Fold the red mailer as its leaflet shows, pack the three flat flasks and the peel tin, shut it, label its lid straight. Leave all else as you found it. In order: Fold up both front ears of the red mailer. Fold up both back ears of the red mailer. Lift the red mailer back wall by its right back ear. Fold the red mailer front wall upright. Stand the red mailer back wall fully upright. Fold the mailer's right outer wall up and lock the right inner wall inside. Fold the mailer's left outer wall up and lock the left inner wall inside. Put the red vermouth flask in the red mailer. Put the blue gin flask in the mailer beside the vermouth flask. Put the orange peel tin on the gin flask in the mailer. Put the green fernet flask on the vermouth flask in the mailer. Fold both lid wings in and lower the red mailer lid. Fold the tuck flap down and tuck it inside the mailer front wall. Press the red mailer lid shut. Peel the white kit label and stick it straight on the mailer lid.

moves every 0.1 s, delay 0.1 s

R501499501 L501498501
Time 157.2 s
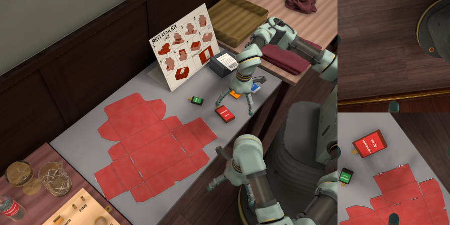C553 R570744448500600500464500407142t500418647i571541647m429541647e610697505 L553740352500600500536500593142t500582647i571459647m429459647e579707292

R502496501 L501496501
R502490500e499492499 L502489501e499491501
R502481500e499483499 L502480500e499482501
R501472500e499475499 L502472500e499474501
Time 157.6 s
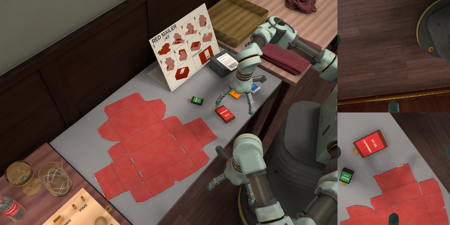C553 R570741448500600500464500407142t500418647i571541647m429541647e610694505 L553736352500600500536500593142t500582647i571459647m429459647e579704292

R502469501e500472499 L501469500e499472502
R502472501e500474499 L501472501e498474502
R501474501e499476499 L501473501e498476502
R501478501e498479499 L502478501e499478501
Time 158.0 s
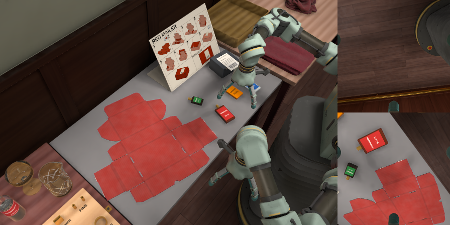C553 R571731448500600500464500407142t500418647i571541647m429541647e610684505 L553726352500600500536500593142t500582647i571459647m429459647e579694293

R501484500e498484500 L501484501e499483500
hold
L502497500
L502499500
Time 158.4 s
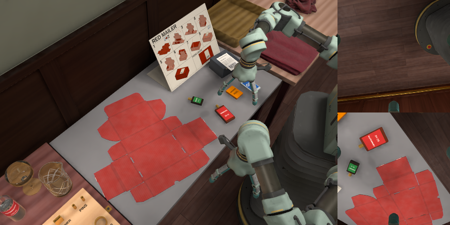C553 R571727448500600500464500407142t500418647i571541647m429541647e610680505 L553723352500600500536500593142t500582647i571459647m429459647e579690292

hold
hold
hold
hold
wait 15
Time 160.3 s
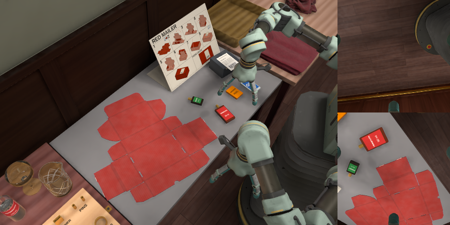C553 R571727448500600500464500407142t500418647i571541647m429541647e610680505 L553722352500600500536500593142t500582647i571459647m429459647e579690292

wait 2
R507504507500499500500t500507500i494496500m506496500 L501498500500493500500t500492500i493504500m507504500
R513510514500498500500t500512500i490494500m510494500 L501498500500485500500t500488500i489506500m511506500
R522519524500497501500t500511500i490494500m510494500 L502498500500475500500t500489500i490506500m510506500
R528525530500495501500t500509499i491495499m509495499 L502498500500468500500t500491500i491505500m509505500
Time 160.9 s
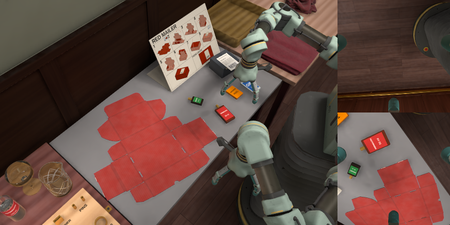C553 R574731452500600500466500406126t500429647i561535647m438535647e613683510 L553722351500600500520500598126t500571647i561465647m439465647e579690292

R532530534500495500500t500506500i491495500m509495500 L502498499500463501500t500494500i490506500m510506500
R533531535500495500500t500505500i490495500m510495500 L502498499499462501500t500495500i490506500m510506500e500502499
R533531535499495500500t500506500i490494500m510494500 L502499498499462500500t500495500i491505500m509505500
R533531535498494501500t500507500i490494500m510494500 L501498498500462500500t500493500i490506500m510506500e501496500
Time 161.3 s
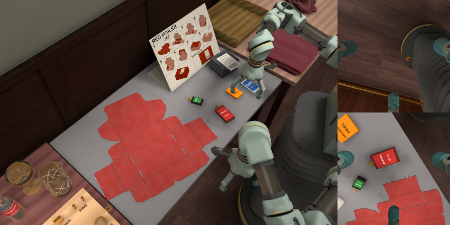C553 R586743464499600500472500404104t500436647i550529647m450529647e624691524 L553722351500600500473500596104t500564647i550471647m450471647e579691292

R533530535494494502500t500508500i490494500m510494500 L501498498500461500500t500492500i490506500m510506500
R532529534490495504500t500508500i490494499m510494499 L502498499500461500500t500492500i490506500m510506500
R527524530489496504500t500508500i490494495m510494495 L502498499500461500500t500492500i490506495m510506495e500500500
R520518523490497504500t500508500i491495493m509495493 L502498499500462500500t500492500
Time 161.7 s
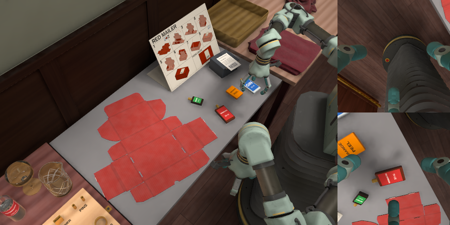C553 R597754476495599489479488403079t500446647i538522645m462522645e643702538 L553722350500600500430500571079t500554647i538478646m462478646e580691291

R512509512494498503500t500509500 L501498498500462500500t500491499i495503494m505503494
R505503504t500511495 L501499498500461500500t500490496i498501496m502501496e500499500
Rt500508496 L500499497500461501500t500492496i499500500m501500500
Rt500508500i491495497m509495497 L501499497500462500500t500491500i490506496m510506496
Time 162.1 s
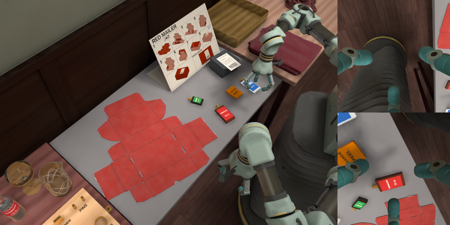C553 R600756479493598484481483403062t500458643i533519640m467519640e651706541 L553722349500600500404500529063t500542644i533481640m467481640e581690291

Rt500501499i501500500m499500500 L501499498500462500500t500498498i500500499m500500499e500500500
Rt500505499i496498499m504497499 L502498499500461500500t500496499i497502499m503502499
Rt500512495i490494496m510494496 L502498499500461500500t500489496i490506497m510506497
Rt500500498i503502501m497502501 L502498498500461500500t500500498i503498501m497498501e500500500
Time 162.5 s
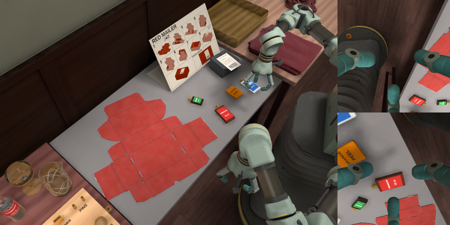C553 R600756479493598484481483403049t500465642i527516638m473515638e651706541 L553722349500600500402500479050t500536642i528484639m472484639e581691290

Rt500497497 L501499498500462500500t500502497i505497501m495497501
Rt500494499 L501498498500462500500e501498499
L501499498500462500500t500502499
L501498498500461500500
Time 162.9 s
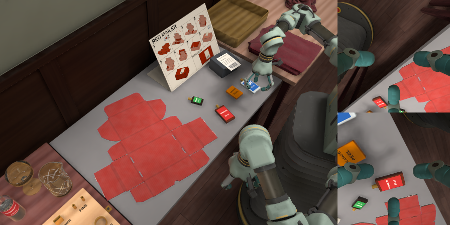C553 R600756479493598484481483403059t500462640i532519640m468518640e650706541 L553722348500600500424500435058t500537639i532481640m468481640e581691290

L502499499499461501500e499497502
L502498499498461502500
L502498499497462502500e499492503
L501498499496462503500e498491504
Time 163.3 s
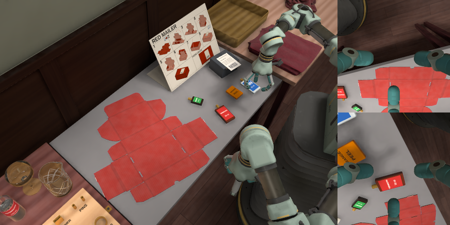C553 R600756479493598484481483403059t500462640i533519640m467519640e650706541 L553722347499600498465498407059t500538640i533481640m467481640e582690290

L501498499496462503500e499489503
L501498499496462504500
L502498498496462505500e499491503
L502499498496463506500
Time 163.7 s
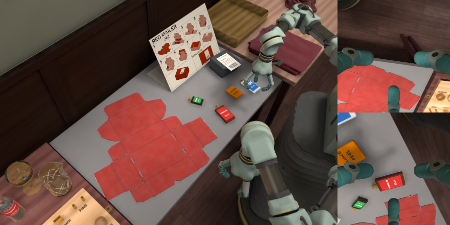C553 R600756479493598484481483403059t500462640i533519640m467519640e650706541 L553721346497600491513492401059t500538640i533481640m467481640e581686291

L502498499497469505500e500489503
L502499500498477504500
L501498500499487502500
hold
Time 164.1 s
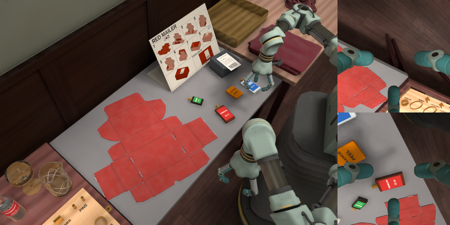C553 R600756479493598484481483403059t500462640i533519640m467519640e650706541 L553721346495599487544490411059t500538640i533481640m467481640e582684291

hold
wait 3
R502498500 L503498500
L503497500
hold
